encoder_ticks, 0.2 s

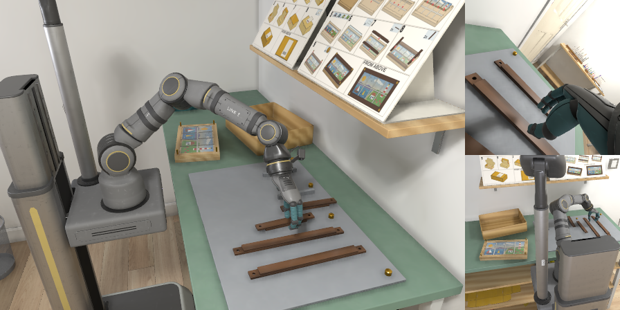R joints -8 45 -57 82 9 46 52, 477 -337 79, 0 0 -100, 1 -100 0, 32, tips 12 17 105, 17 62 106, 4 61 106. Torso joints 438. Base. Camera 185 -1011 631, 19 87 -45, 97 -23 -3
1962,2565,1398,2979,2151,2577,2640,32,12,17,105,17,62,106,4,61,106,438,0,0,2048

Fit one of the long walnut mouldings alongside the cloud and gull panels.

1962,2569,1400,2983,2153,2571,2642,32,12,17,105,17,62,106,4,61,106,438,0,0,2048
